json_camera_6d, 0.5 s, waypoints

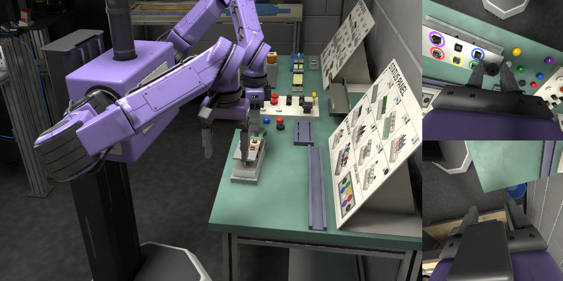R 34 26 952, 4 87 49, 97 8 -24, 70. L 124 -48 1259, 4 87 49, 5 -49 87, 36. Camera 672, -4 -87 -49
{"right": {"position": [0.034, 0.026, 0.952], "rotation": [0.250, -0.484, 0.839, 0.967, 0.085, -0.239], "gripper": 0.070}, "left": {"position": [0.124, -0.048, 1.259], "rotation": [-0.998, 0.011, 0.066, 0.052, -0.495, 0.867], "gripper": 0.036}}

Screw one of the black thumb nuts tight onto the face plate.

{"right": {"position": [0.034, 0.026, 0.951], "rotation": [0.250, -0.485, 0.838, 0.967, 0.084, -0.239], "gripper": 0.070}, "left": {"position": [0.125, -0.049, 1.259], "rotation": [-0.861, 0.280, -0.424, -0.506, -0.400, 0.764], "gripper": 0.036}}
